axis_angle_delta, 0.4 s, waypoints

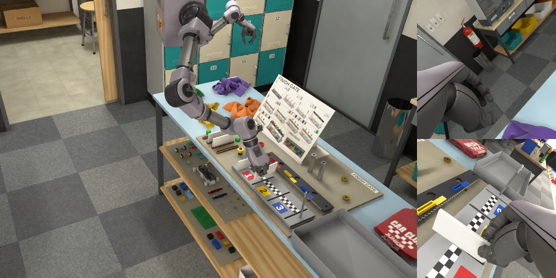R 252 -574 101, 7 13 -99, 38 -92 -10, 1, tips 15 39 124, 21 55 125, 5 54 125, -12 42 56, -28 39 51. L 479 329 324, 0 0 -100, -100 0 0, 17, tips 15 -31 124, 22 -62 126, 5 -63 125, -11 -40 66, -27 -38 59. Base. Camera -346 -1838 1203, 23 79 -57, 97 -24 4

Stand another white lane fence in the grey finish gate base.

right position: -0.8 -0.6 -0.5; rotation: 0.04 0.03 -1.00 3.8; gripper: 0.0; thumb: 0.2 1.5 -0.6; index: -0.1 -0.8 -0.3; middle: 0.0 -0.8 -0.4; ring: 0.0 -0.1 0.0; little: 0.0 0.0 0.0
left position: 0.0 0.0 0.0; rotation: 0.30 0.48 -0.83 0.2; gripper: 1.7; thumb: 0.0 -0.1 0.0; index: 0.1 -0.1 0.0; middle: 0.0 0.0 0.0; ring: 0.0 0.0 -0.1; little: 0.0 0.0 0.0
base: 0.0 0.0 0.0
